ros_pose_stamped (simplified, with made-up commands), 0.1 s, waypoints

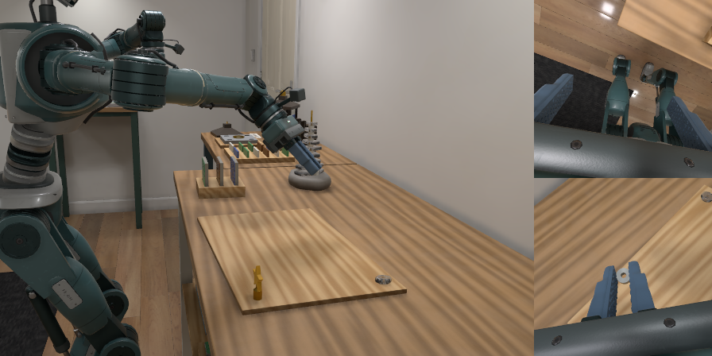R 515 -462 148, 52 -48 -71, -67 -74 1, 15. L 309 170 250, 0 0 -100, 0 -100 0, 110. Base. Camera 19 -1359 387, 39 89 -25, 92 -39 2
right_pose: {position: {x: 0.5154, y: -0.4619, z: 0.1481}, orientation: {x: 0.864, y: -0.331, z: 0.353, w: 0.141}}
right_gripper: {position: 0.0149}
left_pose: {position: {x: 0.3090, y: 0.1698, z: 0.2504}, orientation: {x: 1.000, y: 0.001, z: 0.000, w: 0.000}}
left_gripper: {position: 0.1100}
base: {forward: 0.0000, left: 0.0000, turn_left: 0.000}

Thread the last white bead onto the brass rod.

right_pose: {position: {x: 0.5641, y: -0.3739, z: 0.1781}, orientation: {x: 0.899, y: -0.221, z: 0.368, w: 0.091}}
right_gripper: {position: 0.0001}
left_pose: {position: {x: 0.3090, y: 0.1699, z: 0.2503}, orientation: {x: 1.000, y: 0.001, z: 0.000, w: 0.001}}
base: {forward: 0.0000, left: 0.0003, turn_left: 0.000}
